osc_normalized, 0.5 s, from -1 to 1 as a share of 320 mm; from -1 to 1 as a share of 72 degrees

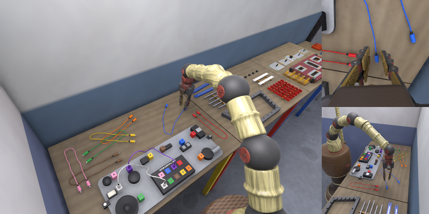R 787 -122 907, 3 -6 -100, 87 49 0, 28. Base. Camera 31 411 1755, 64 -31 -70, -38 -92 6

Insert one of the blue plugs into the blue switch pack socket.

[0.003, -0.002, -0.018, -0.001, -0.002, 0.006, 0.57, 0.000, 0.000, 0.000]
